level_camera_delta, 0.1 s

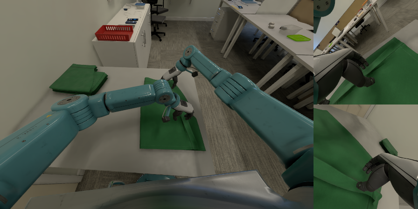R 72 469 469, 0 100 0, -99 0 -12, 41, tips 15 19 124, 21 75 126, 4 75 126. L 125 471 254, 0 100 0, -99 0 -16, 41, tips 15 -19 124, 21 -75 126, 4 -75 126. Base. Head -6 54. Camera 522, 0 81 58, 100 0 0

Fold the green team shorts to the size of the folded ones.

R500501500500500500499t499500500i500500500m500500500 L500502500500500500501t500500500i500499500m500500500 B500500500
